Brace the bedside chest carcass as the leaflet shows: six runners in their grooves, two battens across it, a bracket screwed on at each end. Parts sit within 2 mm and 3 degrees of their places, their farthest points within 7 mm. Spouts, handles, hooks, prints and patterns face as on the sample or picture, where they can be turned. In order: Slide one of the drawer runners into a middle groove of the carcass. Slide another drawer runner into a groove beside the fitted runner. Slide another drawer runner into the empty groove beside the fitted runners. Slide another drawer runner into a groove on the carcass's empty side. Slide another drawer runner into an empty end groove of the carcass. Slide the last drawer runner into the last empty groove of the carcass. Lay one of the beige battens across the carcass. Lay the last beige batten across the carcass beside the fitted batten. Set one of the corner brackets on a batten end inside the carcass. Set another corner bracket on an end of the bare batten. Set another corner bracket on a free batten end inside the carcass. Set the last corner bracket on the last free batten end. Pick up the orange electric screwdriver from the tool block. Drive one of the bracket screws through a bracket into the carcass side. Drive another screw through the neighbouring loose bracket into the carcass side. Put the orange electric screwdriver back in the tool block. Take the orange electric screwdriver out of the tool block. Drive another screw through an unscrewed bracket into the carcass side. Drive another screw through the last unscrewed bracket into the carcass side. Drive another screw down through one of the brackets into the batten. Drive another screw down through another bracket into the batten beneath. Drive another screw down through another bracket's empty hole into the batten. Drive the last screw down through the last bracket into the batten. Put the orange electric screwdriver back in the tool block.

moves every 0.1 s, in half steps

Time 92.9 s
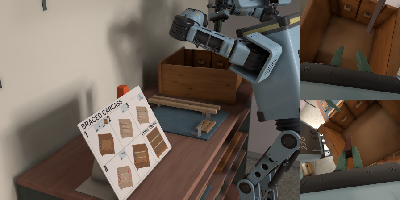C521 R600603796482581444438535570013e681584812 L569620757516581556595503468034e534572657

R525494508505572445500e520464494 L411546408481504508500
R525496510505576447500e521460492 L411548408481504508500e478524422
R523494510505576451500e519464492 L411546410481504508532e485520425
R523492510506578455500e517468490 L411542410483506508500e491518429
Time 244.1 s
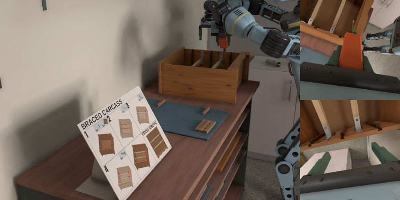C521 R594623833501600500409501541110e669572848 L593603705520580556596496473042e627584618

L549490634551500489500e483518514
L547490632549500489500e478522518
L547496630545500490500e471518529
L546502628537500492500
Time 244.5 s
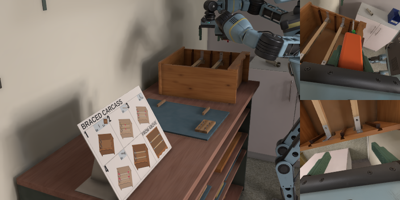C521 R594624833501600500409501541110e669573848 L603602734525554580596498471042e621588622

L546512624528500495500
L546524622518500496500
L546534620e452488587
L545538618e457474597
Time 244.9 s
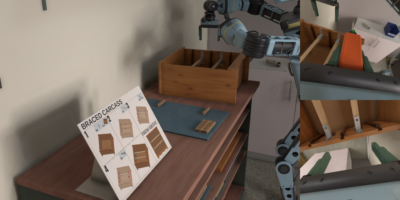C521 R594624833501600500409501541110e669573848 L613606761527542587596500471042e611588638

L545538618
L543540618
L543540618
L543540618
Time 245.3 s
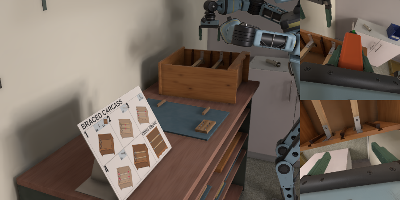C521 R594624833501600500409501541110e669572848 L623615787527542587596500470042e604582664

L545540616
L543538614502498502500
L538534605
L533528589
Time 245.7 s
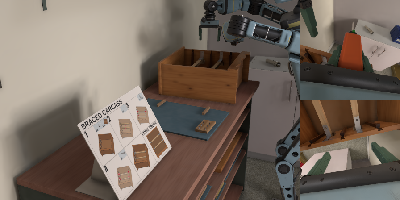C521 R594624833501600500409501541110e669572848 L632623812527541587596500471042e606577692

L524520562
L514512539
L506504518
L502502504
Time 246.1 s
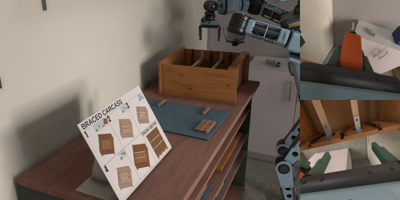C521 R594624833501600500409501541110e669572848 L636626822526541587596500471042e609577703

hold
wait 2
B501502499
B502506499
B504511498
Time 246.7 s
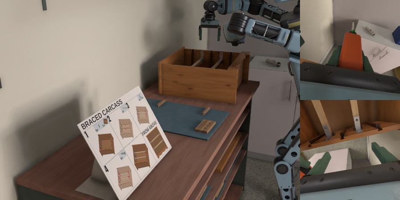C521 R594624833501600500409501541110e669572848 L635626821526541587596500471042e608577702

B506515497
B507518495
B508521495
L500498500 B510525494
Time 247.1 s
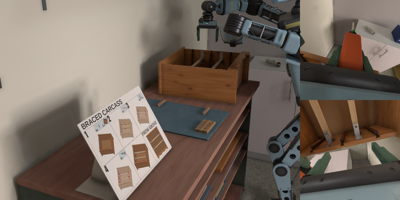C521 R590624828501600500409501542110e665572842 L631626816527541587595500470042e602577697

B511528493
B512531493
B513533493
B514534492
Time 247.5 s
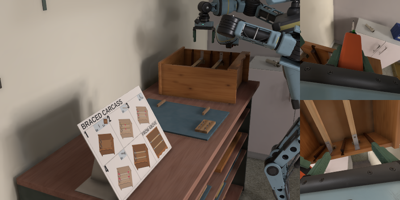C521 R582624819501600500410501544110e658572832 L623626807529541586595500468042e592577689

B514535491
B514537491
B514538491
B515537491
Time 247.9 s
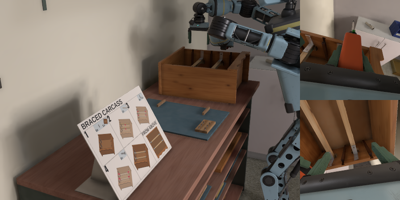C521 R573624810501600500411501547110e649572821 L614626796532541585594500465042e580577679

B515536491
B514536492
B513535492
B513533492
